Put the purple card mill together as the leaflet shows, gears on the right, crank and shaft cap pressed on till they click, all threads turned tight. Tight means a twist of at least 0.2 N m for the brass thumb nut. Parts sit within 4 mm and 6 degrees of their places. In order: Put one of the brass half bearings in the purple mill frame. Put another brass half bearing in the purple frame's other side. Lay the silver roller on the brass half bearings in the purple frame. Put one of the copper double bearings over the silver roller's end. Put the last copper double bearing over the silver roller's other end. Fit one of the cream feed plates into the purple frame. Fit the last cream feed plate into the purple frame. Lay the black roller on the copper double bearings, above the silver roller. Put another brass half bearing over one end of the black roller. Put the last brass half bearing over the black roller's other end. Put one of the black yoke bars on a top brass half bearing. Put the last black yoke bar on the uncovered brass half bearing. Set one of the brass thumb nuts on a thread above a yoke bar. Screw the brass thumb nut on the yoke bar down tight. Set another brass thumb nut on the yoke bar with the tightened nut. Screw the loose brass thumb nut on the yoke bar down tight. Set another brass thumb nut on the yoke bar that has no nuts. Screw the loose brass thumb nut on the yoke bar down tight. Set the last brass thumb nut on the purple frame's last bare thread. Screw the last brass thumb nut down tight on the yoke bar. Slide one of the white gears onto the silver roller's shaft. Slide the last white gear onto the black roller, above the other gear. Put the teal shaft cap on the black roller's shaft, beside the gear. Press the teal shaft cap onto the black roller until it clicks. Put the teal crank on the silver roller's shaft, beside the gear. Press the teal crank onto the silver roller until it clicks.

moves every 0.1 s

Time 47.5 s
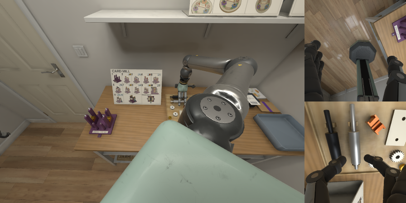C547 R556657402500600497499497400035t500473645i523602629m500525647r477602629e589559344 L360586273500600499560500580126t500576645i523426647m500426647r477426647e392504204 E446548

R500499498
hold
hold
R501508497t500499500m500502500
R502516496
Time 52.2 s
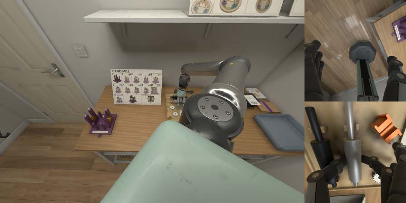C547 R557671401499600497498497400022t500476644i523578645m500516646r477581644e586559347 L360586273500600499560500580126t500576645i523426647m500426647r477426647e391503204 E446548

R500493499
R500488499
R499480498
R495473496
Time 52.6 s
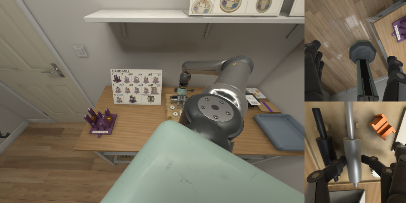C547 R557666401499600497498497400022t500476644i523578645m500516646r477581644e587559345 L360586273500600499560500580126t500576645i523426647m500426647r477426647e391503204 E446548

R479474491
R462479485
R449483482e488503510
R444484480
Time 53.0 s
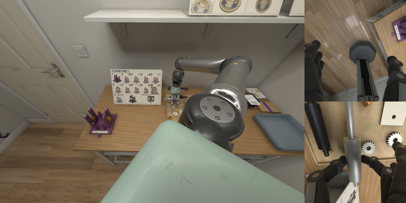C547 R539657396500600497498497400022t500476644i523578645m500516646r477581644e586558346 L360586273500600499560500580126t500576645i523426647m500426647r477426647e391503204 E446548

R443484480
R445485479
R444485479
R444485479
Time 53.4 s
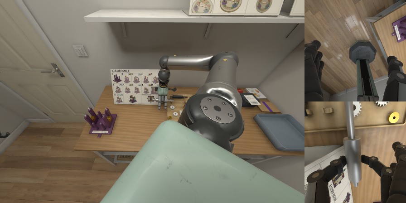C547 R515652387500600497498497400022t500476644i523578645m500516645r477581644e577557354 L361586273500600499560500580126t500576645i523426647m500426647r477426647e392503204 E446548

R444484479
R444484479
R444483479500500501500e459493517
R444482479e456489516
